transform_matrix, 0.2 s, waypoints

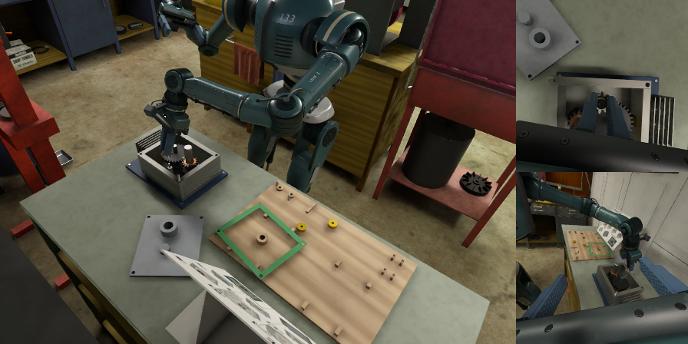R 307 -213 346, 26 93 -25, 90 -14 41, 110. L 547 24 146, 36 0 -93, 0 -100 0, 14. Base. Camera 869 782 800, -49 -54 -69, -76 65 3
right matrix: -0.345 0.903 0.258 0.307 0.335 -0.139 0.932 -0.213 0.877 0.408 -0.255 0.346; gripper: 0.110
left matrix: 0.933 -0.001 0.359 0.547 0.001 -1.000 -0.003 0.024 0.359 0.003 -0.933 0.146; gripper: 0.014
base: 0.000 0.000 0.000

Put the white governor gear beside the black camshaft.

right matrix: -0.345 0.903 0.258 0.307 0.335 -0.138 0.932 -0.213 0.877 0.408 -0.255 0.347
left matrix: 0.937 -0.011 0.350 0.547 -0.010 -1.000 -0.006 0.024 0.350 0.002 -0.937 0.122; gripper: 0.013
